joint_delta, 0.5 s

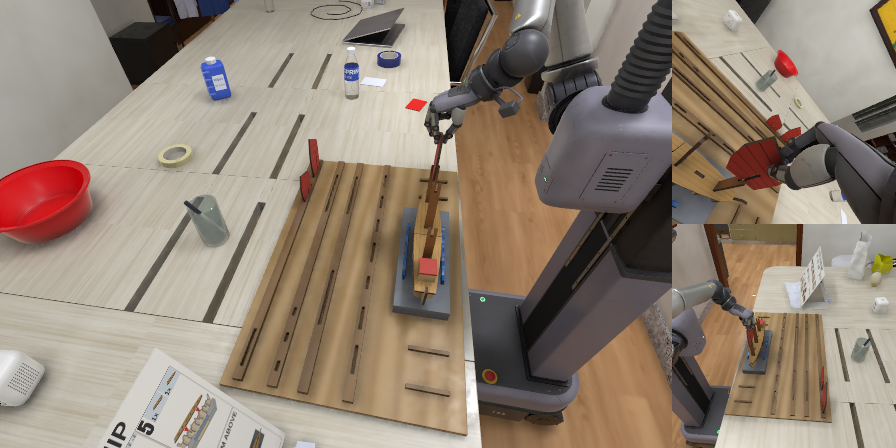R joints 157 24 68 128 -74 -74 101, 353 17 293, 5 -4 -100, 99 -14 5, 0, tips 12 31 105, 20 42 106, 5 44 105, -8 36 47. Torso joints 690. Base. Camera 418 669 711, 17 -67 -73, -98 -19 -5

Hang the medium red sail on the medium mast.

R478501506514477496523499t503515495i497491496m500496498r500500500 B500500500
